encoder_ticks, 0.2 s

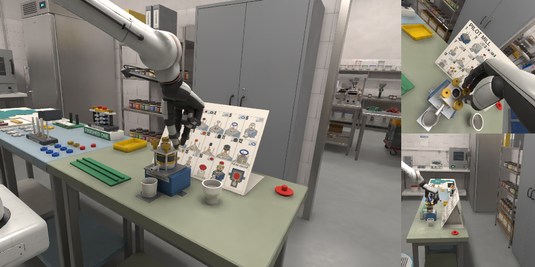R joints 31 0 117 26 49 -82, 545 -169 167, 0 0 -100, 97 22 0, 13, tips 13 49 175, 34 83 176, 7 84 178, -14 60 80, -31 59 72. Torso joints 514. Base. Camera 3 -631 371, 80 55 -25, 57 -82 5
2406,2044,3381,2348,2604,1115,13,13,49,175,34,83,176,7,84,178,-14,60,80,-31,59,72,514,0,0,2048

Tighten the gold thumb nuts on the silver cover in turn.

2404,2041,3381,2344,2601,1126,14,13,49,175,34,83,176,6,86,178,-14,59,80,-30,59,72,514,0,0,2048
